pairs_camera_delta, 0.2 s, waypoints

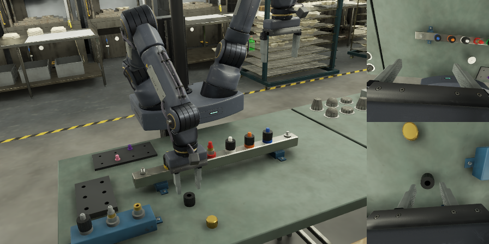R 14 191 920, 6 91 41, -94 19 -28, 50. L 322 -221 1044, 7 91 41, -94 20 -29, 110. Base. Camera 1437, -7 -91 -41

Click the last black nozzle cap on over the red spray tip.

R: position x=+2 y=+21 z=+9 | L: position x=+0 y=+0 z=+0 rotation rx=-0.1 ry=+0.0 rz=+0.0 | base forward=+0 left=+0 turn_left=+0.0
